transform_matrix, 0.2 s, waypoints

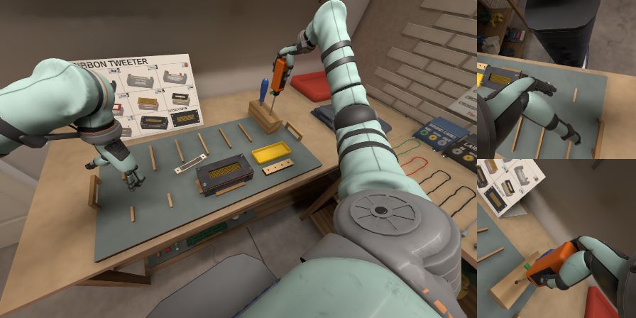R 586 -523 263, 1 1 -100, 100 6 1, 36, tips 15 14 104, 17 63 105, 3 62 105. L 455 84 175, 28 53 -80, 55 59 59, 81, tips 13 10 103, 18 -89 104, 3 -90 105. Base. Camera 135 -45 514, 52 -37 -77, -51 -86 7
right matrix: -0.063 0.998 0.008 0.586 0.998 0.063 0.012 -0.523 0.012 0.008 -1.000 0.263; gripper: 0.036; thumb: 0.015 0.014 0.104; index: 0.017 0.063 0.105; middle: 0.003 0.062 0.105
left matrix: -0.785 0.550 0.285 0.455 0.607 0.590 0.533 0.084 0.125 0.591 -0.797 0.175; gripper: 0.081; thumb: 0.013 0.010 0.103; index: 0.018 -0.089 0.104; middle: 0.003 -0.090 0.105
base: 0.000 0.000 0.000

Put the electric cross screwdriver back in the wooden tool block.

right matrix: -0.063 0.998 0.008 0.585 0.998 0.063 0.012 -0.523 0.012 0.009 -1.000 0.264; gripper: 0.021; thumb: 0.017 0.044 0.095; index: 0.017 0.044 0.100; middle: 0.003 0.053 0.102
left matrix: -0.486 0.809 0.331 0.455 0.859 0.373 0.351 0.081 0.160 0.455 -0.876 0.160
